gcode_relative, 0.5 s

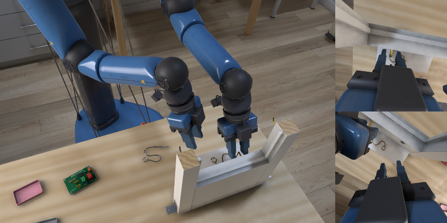R 618 -77 193, 33 9 -94, 31 -95 2, 31. L 716 7 145, 35 -9 -93, -40 -91 -6, 28. Base. Camera 857 -413 832, -44 43 -79, 69 72 1

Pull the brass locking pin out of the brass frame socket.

T2 G91 G1 X-0.4 Y0.8 Z0.0 A0.1 B-0.1 C0.0 S0.3
